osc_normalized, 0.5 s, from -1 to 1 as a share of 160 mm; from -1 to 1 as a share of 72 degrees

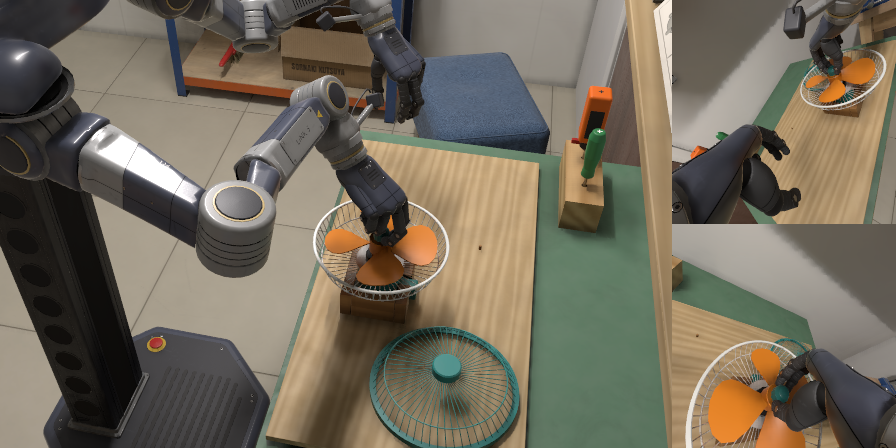R 513 -16 170, 0 0 -100, 89 -45 0, 17, tips 15 31 124, 23 63 125, 6 62 125, -10 42 56, -22 42 51. L 481 259 217, 0 0 -100, -81 58 0, 48, tips 15 -15 124, 23 -78 126, 6 -78 126, -10 -40 66, -21 -40 59. Base. Camera 642 -917 1052, -16 70 -69, 98 22 0

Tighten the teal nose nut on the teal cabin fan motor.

[-0.005, 0.002, 0.002, 0.000, -0.001, -0.711, 0.96, -0.012, -0.068, 0.030, 0.007, 0.032, 0.009, 0.001, 0.036, 0.014, 0.000, 0.000, 0.000, 0.000, 0.000, 0.000, 0.000, 0.002, 0.000, 0.000, 0.000, 0.000, -0.01, 0.000, 0.000, 0.000, 0.000, 0.000, 0.000, 0.000, 0.000, 0.000, 0.000, 0.000, 0.000, 0.000, 0.000, 0.000, 0.000, 0.000, 0.000]
